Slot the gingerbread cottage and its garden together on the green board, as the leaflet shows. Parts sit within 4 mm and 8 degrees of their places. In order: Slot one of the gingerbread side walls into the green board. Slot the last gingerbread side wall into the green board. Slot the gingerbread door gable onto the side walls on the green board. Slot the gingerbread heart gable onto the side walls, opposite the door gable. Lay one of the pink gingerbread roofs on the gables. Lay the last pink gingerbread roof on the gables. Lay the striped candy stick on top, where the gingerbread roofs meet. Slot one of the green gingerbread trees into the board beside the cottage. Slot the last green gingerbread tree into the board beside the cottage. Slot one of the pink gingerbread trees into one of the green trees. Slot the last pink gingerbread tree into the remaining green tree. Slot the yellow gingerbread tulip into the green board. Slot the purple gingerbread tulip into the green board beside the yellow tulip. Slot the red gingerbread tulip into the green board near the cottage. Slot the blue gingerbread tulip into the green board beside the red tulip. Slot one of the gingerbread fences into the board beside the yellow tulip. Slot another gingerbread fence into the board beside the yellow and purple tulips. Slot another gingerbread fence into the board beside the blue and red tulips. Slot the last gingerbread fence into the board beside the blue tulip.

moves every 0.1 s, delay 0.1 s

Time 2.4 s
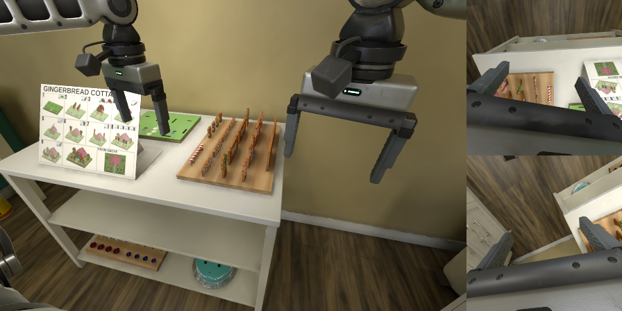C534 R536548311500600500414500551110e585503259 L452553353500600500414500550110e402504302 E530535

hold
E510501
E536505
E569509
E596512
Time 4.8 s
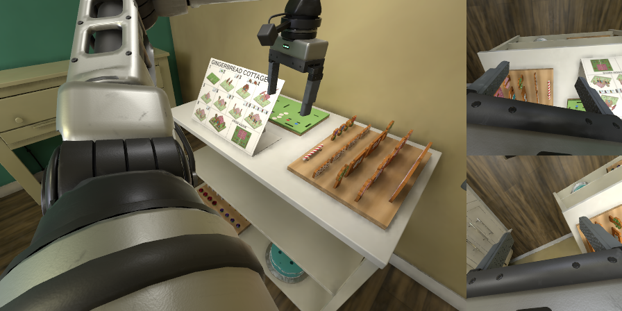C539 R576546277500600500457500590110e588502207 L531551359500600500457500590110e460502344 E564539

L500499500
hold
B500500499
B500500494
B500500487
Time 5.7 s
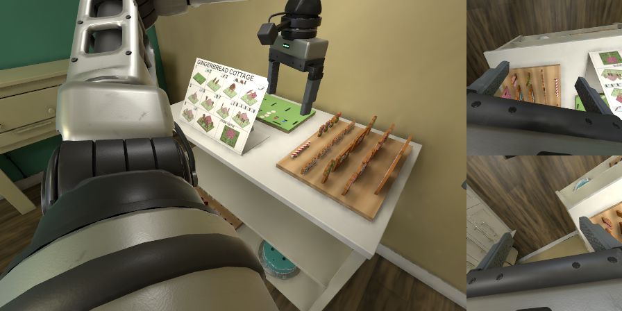C539 R577546277500600500457500590110e588501206 L531551359500600500457500590110e461502344 E564539

R501500499 B500500456
B500500451
L500500499 B500500445
B500500440
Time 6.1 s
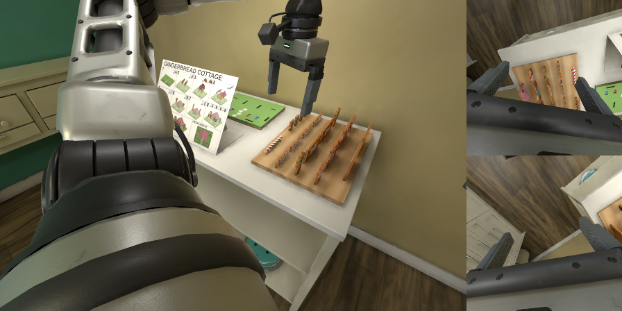C539 R577546277500600500457500590110e588501206 L531551359500600500457500590110e461502344 E564539

L501500500 B500500436
B500500432
B500500428
B500500425
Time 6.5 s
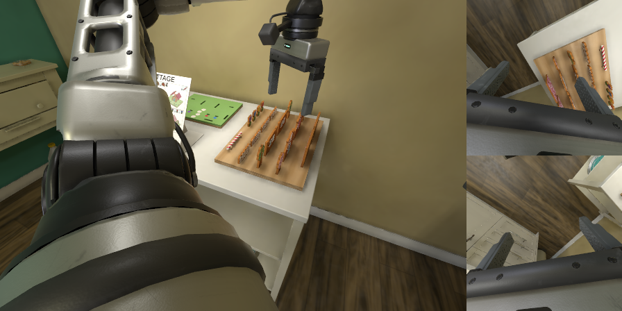C539 R577546277500600500457500590110e588501206 L531551359500600500457500590110e461501344 E564539

B500500423
B500500421
L500500499 B500500419
R500500499 B500500417
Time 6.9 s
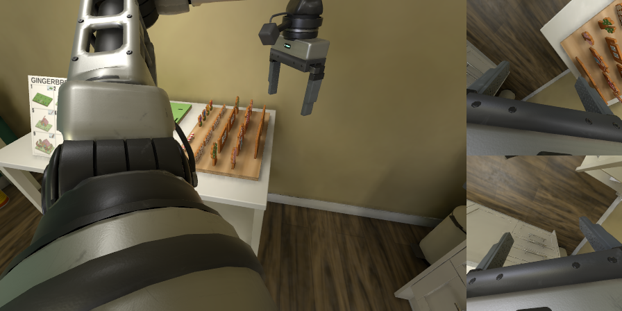C539 R577546277500600500457500590110e588501206 L531551359500600500457500590110e461501344 E564539

B500500416
B500500417
B500500418
B500500418
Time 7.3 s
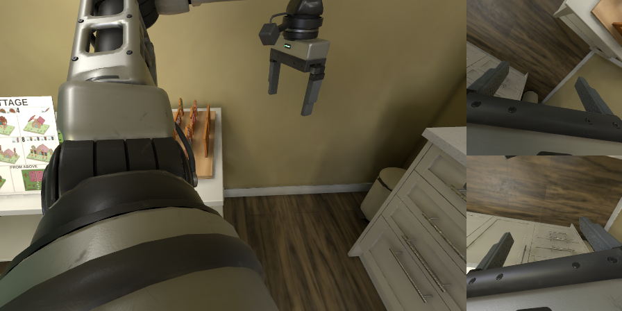C539 R577546277500600500457500590110e588501206 L531551359500600500457500590110e461501344 E564539

B500500419
B500500422
B500500425
B500500428
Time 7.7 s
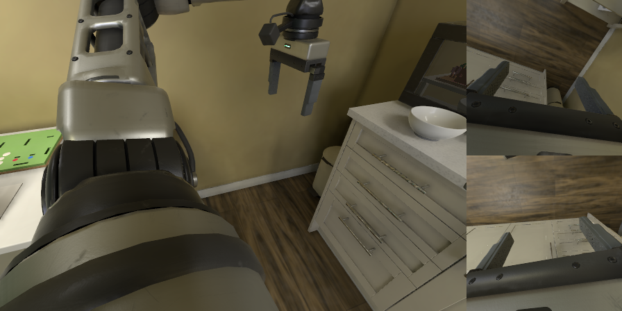C539 R577546277500600500457500590110e588501206 L531551359500600500457500590110e461501344 E564539

B500500431
B500500435
B500500439
B500500444
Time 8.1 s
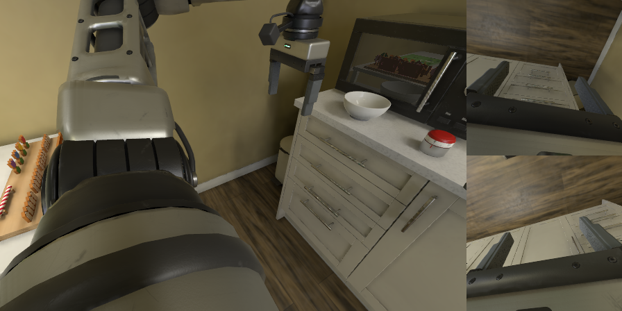C539 R577546277500600500457500590110e588501206 L531551359500600500457500590110e461501344 E564539

B500500449
R499500501 B500500454
L499500501 B500500460
B500500467
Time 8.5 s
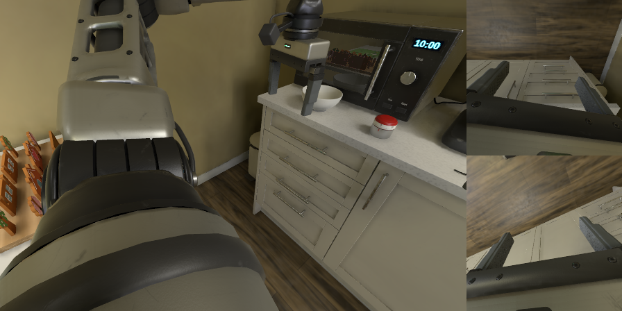C539 R576546277500600500457500590110e588501206 L531551359500600500457500590110e461501344 E564539

B500500473
B500500479
B500500485
R500500501 L499500500 B500500492
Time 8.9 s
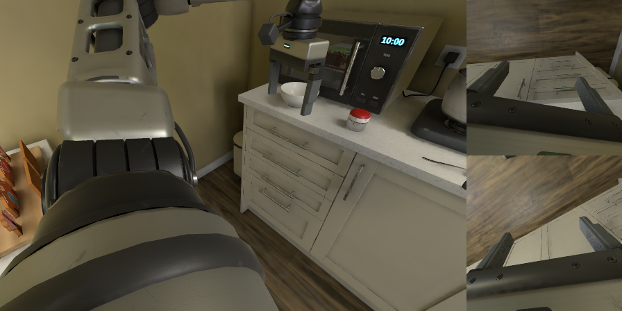C539 R576546277500600500457500590110e588501206 L531551359500600500457500590110e461502344 E564539

B499500498
B494500500
B487500500
R499499499 B480500500
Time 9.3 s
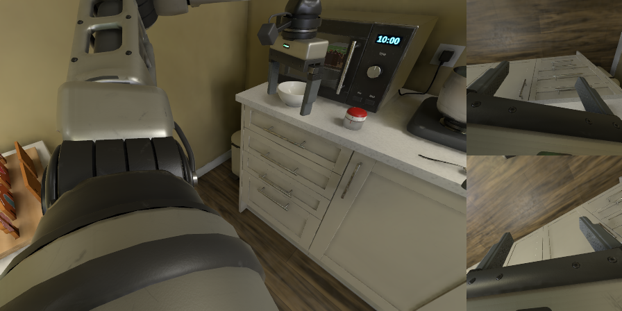C539 R576546277500600500457500590110e587501206 L531551359500600500457500590110e460502344 E564539

B473500500
B467500500
L499499500 B461500500
B455500500
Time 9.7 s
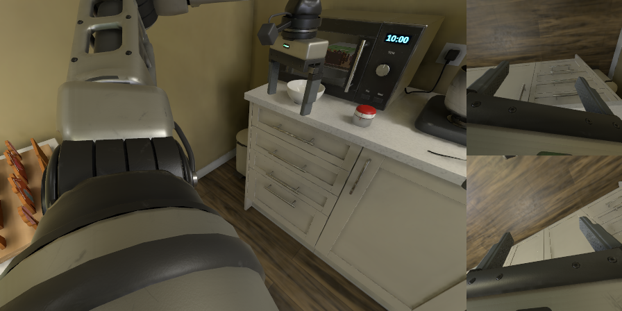C539 R576546277500600500457500590110e588501206 L531551359500600500457500590110e460502344 E564539

B449500499
B445500499
B441500500
B437500500
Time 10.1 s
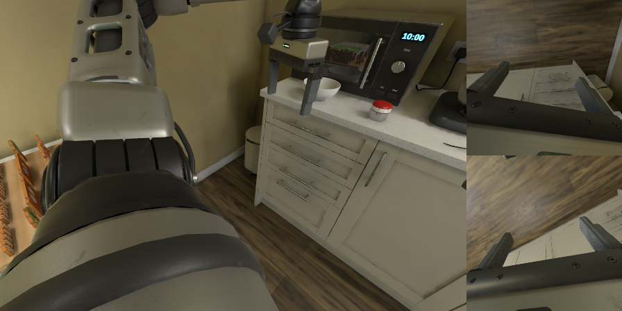C539 R577546277500600500457500590110e588501206 L531551359500600500457500590110e460502344 E564539

B434500499
B432500499
B430500500
B429500500
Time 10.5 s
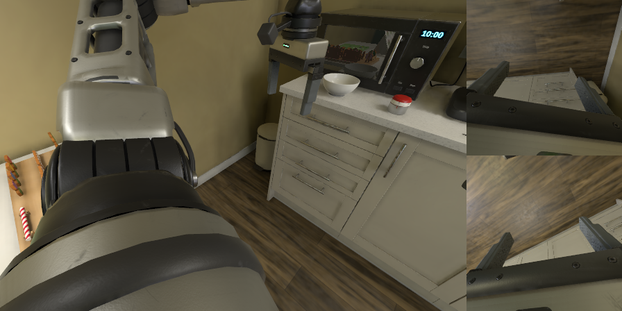C539 R577546277500600500457500590110e588501206 L531551359500600500457500590110e460502344 E564539

B429500499
B429500499
B431500500
B433500500
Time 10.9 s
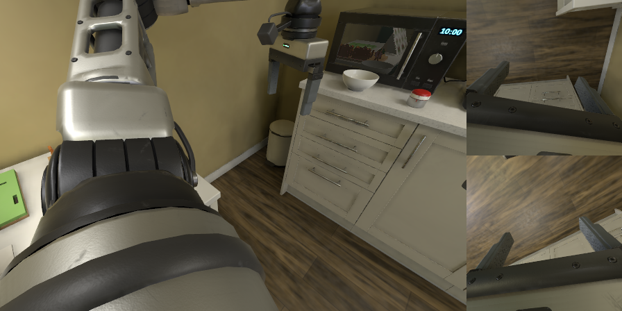C539 R577546277500600500457500590110e588501207 L531551359500600500457500590110e461502344 E564539

B435500499
B438500499
B442500500
B446500500
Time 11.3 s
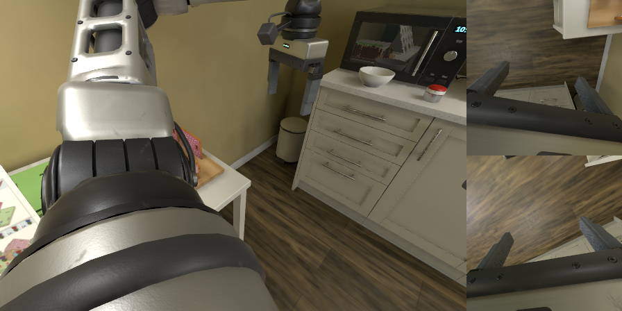C539 R577546277500600500457500590110e588501207 L531551359500600500457500590110e461502344 E564539

B451500500
B456500500
B462500500
B469500499
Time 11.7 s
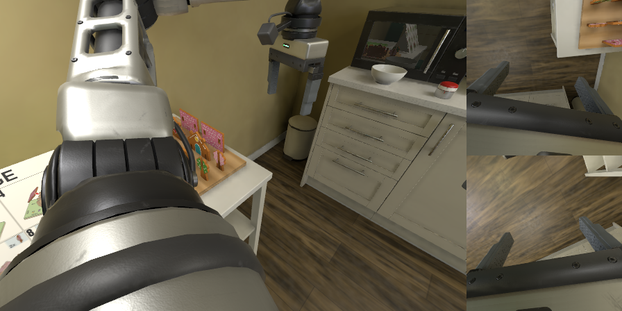C539 R577546277500600500457500590110e588501207 L531551359500600500457500590110e461502344 E564539

B476500499
B482500500
B489500500
B495500501
